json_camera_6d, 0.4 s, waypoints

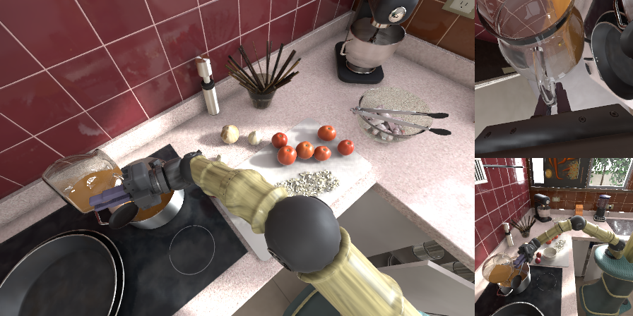R -309 100 474, -91 33 -24, 7 70 72, 11. Camera 1602, -6 -52 -85
{"arm": {"position": [-0.309, 0.100, 0.474], "rotation": [-0.407, -0.636, 0.656, 0.066, 0.695, 0.716], "gripper": 0.011}}

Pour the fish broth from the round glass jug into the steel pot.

{"arm": {"position": [-0.305, 0.088, 0.470], "rotation": [-0.409, -0.592, 0.695, 0.008, 0.759, 0.651], "gripper": 0.000}}
